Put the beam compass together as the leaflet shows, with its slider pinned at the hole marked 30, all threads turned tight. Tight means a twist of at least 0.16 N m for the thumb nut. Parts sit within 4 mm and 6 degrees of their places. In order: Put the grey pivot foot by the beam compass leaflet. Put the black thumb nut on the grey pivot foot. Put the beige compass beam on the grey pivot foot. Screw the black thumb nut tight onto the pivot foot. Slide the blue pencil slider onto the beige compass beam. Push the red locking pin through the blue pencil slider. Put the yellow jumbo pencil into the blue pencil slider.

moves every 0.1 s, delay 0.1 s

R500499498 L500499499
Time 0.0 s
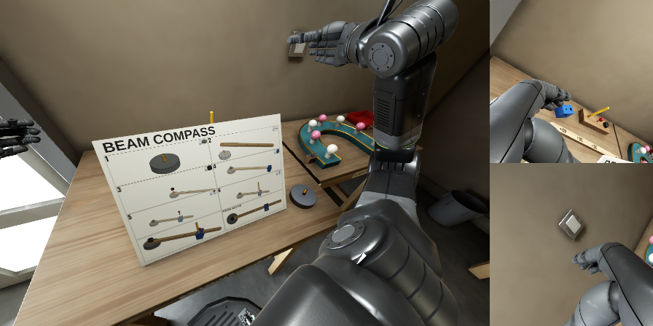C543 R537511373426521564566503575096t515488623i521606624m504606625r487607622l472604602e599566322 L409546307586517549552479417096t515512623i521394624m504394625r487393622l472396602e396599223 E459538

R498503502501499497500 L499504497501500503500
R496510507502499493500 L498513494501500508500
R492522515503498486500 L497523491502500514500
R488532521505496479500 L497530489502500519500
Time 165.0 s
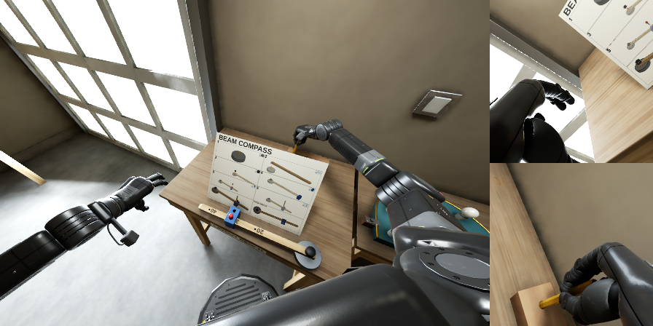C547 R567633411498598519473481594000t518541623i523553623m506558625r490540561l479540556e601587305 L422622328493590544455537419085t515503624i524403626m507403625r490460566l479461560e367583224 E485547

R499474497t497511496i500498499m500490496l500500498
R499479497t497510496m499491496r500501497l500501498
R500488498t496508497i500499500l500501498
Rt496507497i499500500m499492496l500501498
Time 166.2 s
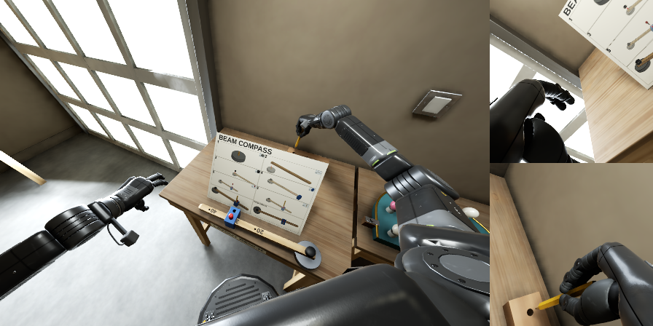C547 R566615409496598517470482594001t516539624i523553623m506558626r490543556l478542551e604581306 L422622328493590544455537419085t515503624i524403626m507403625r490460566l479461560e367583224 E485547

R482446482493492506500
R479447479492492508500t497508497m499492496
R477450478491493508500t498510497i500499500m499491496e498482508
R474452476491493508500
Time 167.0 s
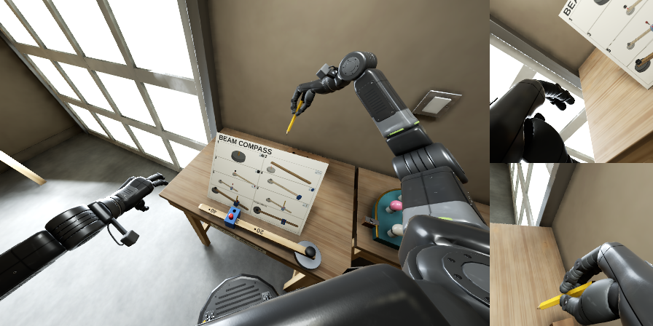C547 R546577390474596494452493588001t515539624i523553623m506558626r490543556l478542551e602569312 L422622328493589544455537419085t515503624i524403626m507403625r490460566l479461560e367583224 E485547

R464471462496491508500t498505498
R463477460498491507500t498506498m499492497
R462485458499491506500t498507497m499492496
R461494456502491504500t498508497
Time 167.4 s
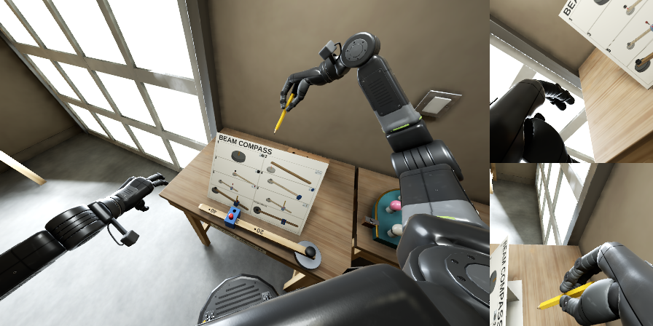C547 R531566375466593486443491581002t515538624i523554623m506558626r490543556l478542551e601570313 L422622328494590544455537419085t515503624i524403626m507403625r490460566l479461560e367583224 E485547

R461502455504491503500m500492496e503509495
R463511455506491502500t499510497i500498500m500491496e505510493
R465518456508492500500t499512496m500490496
R467525457510492498500
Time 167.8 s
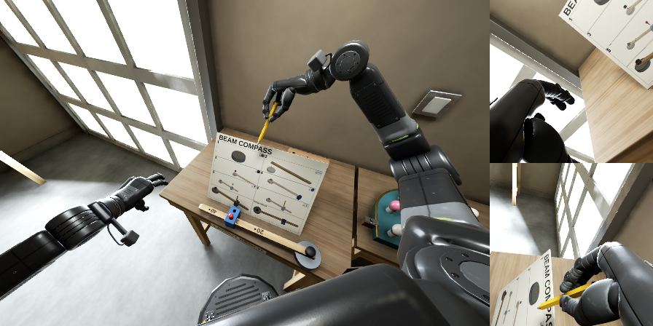C547 R515568357464593488433484573002t515538624i523553623m507557625r490543556l478542551e602574311 L422622328494589544455537419085t515503624i524403626m507403625r490460566l479461560e367583224 E485547

R469531458512492497500t499511497m499491496
R471536461512492496500t498508497m499492496
R474539464513493495500t498506498i500501500
R476543465513493494500t498504499i500502501m499493497
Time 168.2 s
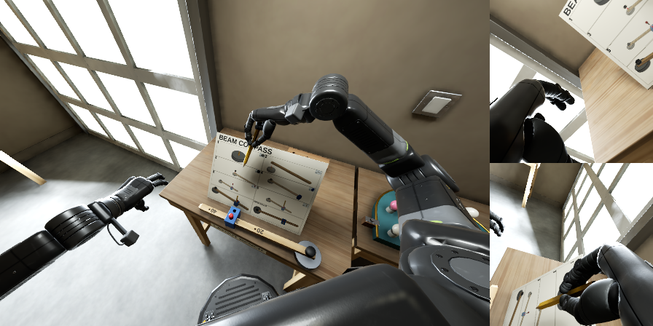C547 R503582342470595500425476562001t515539624i523552623m507558626r490543556l478542551e601581309 L422621328494589544455537419085t515503624i524403626m507403625r490460566l479461560e367583224 E485547

R479546468513493493500t498503499i500503501m499494497r500500501
R480549470514494492500l500500501
R483551472514495492500i500502500
R486551475513495492500t499504498m500496498r500499502l501499502
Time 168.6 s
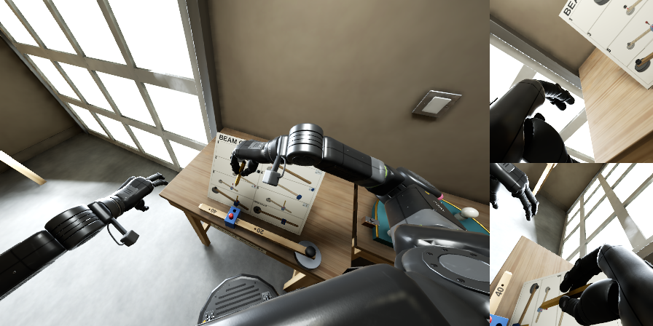C547 R494601330479596517418474550004t515537624i523555624m506557625r490543556l478542551e597592306 L422621328494589544455537419085t515503624i524403626m507403625r490460566l479461560e367583224 E485547

R489552479512495492500t499506498m500495498
R492543487509496494500t500508498i500499500m500494498r500500501
R496534493505498497500t500512496i500497499m500492496r500500499l500500499
R500519499t500513496i500496499m500491496
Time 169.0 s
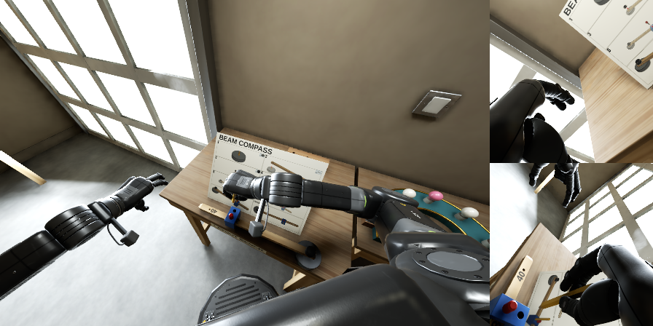C547 R490620323487595529412476541003t515538624i523555624m506557626r490542558l479541553e594602300 L422621328494589544455537419085t515503624i524403626m507403625r490460566l479461560e367583225 E485547

R501508500t499511496r499501498
R501501501500500500500t498509497i500499500m499492496l500501499
Rt498507497i500501500
Rt498506498m499493497
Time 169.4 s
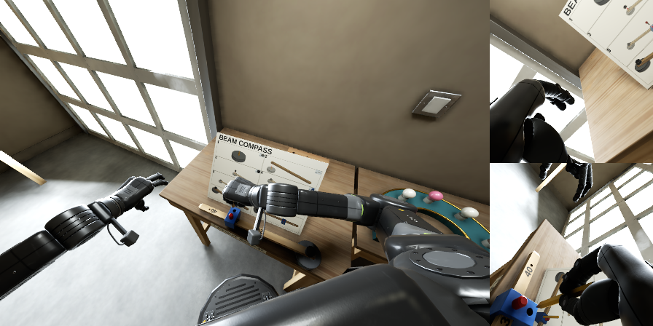C547 R490624323488595530412475541001t516539624i523552623m506557626r490543556l478542551e594603299 L422621328494589544455537419085t515503624i524403626m507403625r490460566l479461560e367583224 E485547

Rt498505498
Rt498506498m500492497
R501500500t498508497m500492496
R502500501
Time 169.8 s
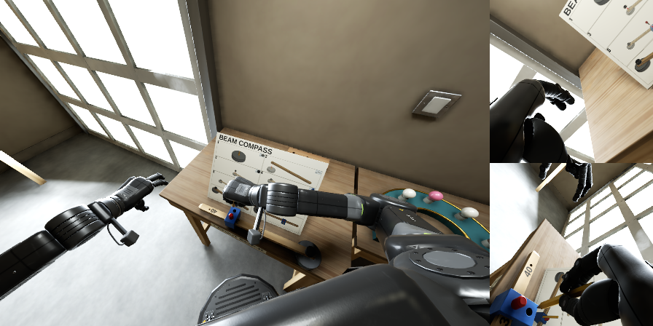C547 R490624323488595530412475541002t516538624i523553623m506557626r489543556l478542551e594603299 L422622328494589544455537419085t515503624i524403626m507403625r490460566l479461560e367583224 E485547

hold
hold
Rt498509497i500499500
Rm500491496
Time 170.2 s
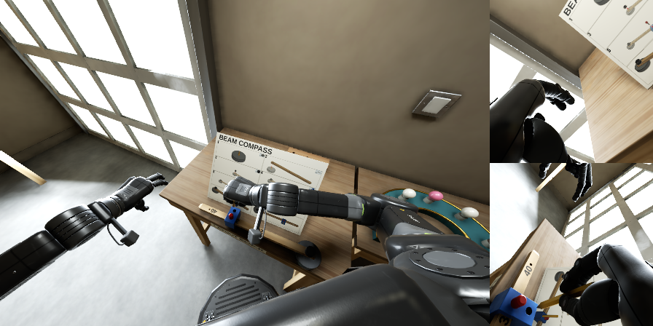C547 R490624323488595530412475541002t516538624i523553623m506557625r489543556l478542551e594602299 L422621328494589544455537419085t515503624i524403626m507403625r490460566l479461560e367583224 E485547

Rt498510497
R500499501497500499500t498509497
R500499502494500497500m499492496
R499499502493500497500t498508497i500501500
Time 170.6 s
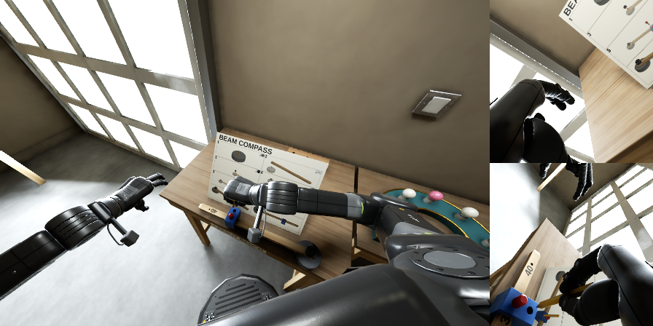C547 R490624323489596526412479542002t516538624i523553623m507557626r489543556l478542551e593602301 L422621328494589544455537419085t515503624i524403626m507403625r490460566l479461560e367583225 E485547

R499500502494500497500t497507498m499493497
R500503501496500498500t497506498
R500505501
R501508500t498507498
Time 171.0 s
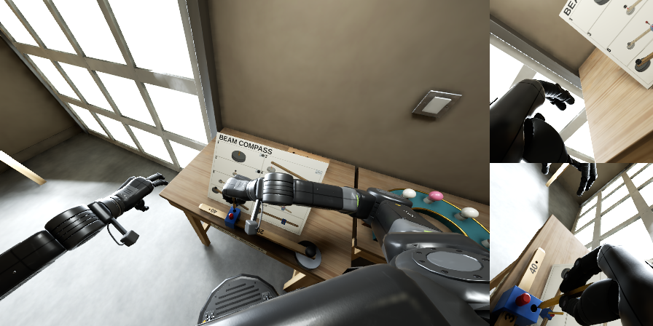C547 R490625324492598520411484543003t515538624i523553623m507557626r489543556l478542551e592601302 L422622328494589544455537419085t515503624i524403626m507403625r490460566l479461560e367583224 E485547

R501509500
R501508501
R500506501
R500503500
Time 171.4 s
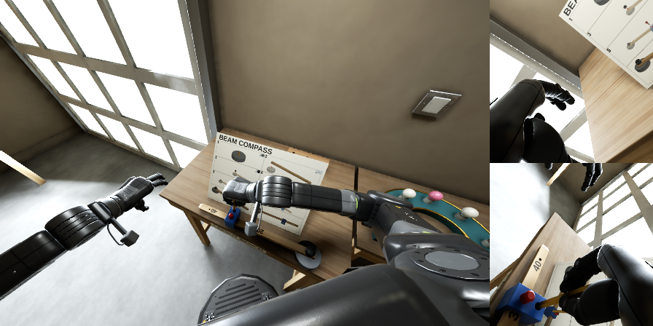C547 R490629324492598520411484543003t515538624i523553623m507557626r489543556l478542551e592602301 L422621328494589544455537419085t515503624i524403626m507403625r490460566l479461560e367583225 E485547

Rt498505498i500501501m499494497
hold
Rr500499501l501499501
hold
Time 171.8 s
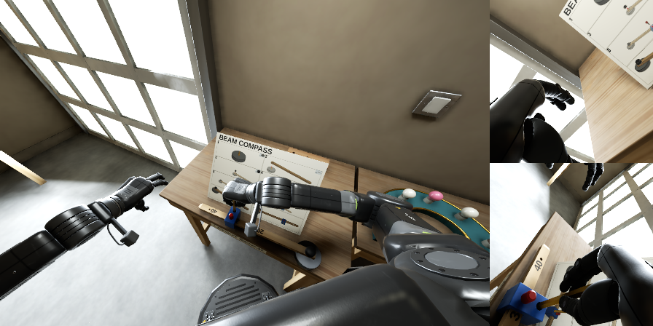C547 R490629324492598520411484543003t515537624i523555624m506557625r490543557l478541552e592603301 L422621328494589544455537419085t515503624i524403626m507403625r490460566l479461560e367583224 E485547

R500500501m500494497
R500502501500501500500t499506498
R500503501t499507498m500493497r500501499
R500503501l500501499
R500503501
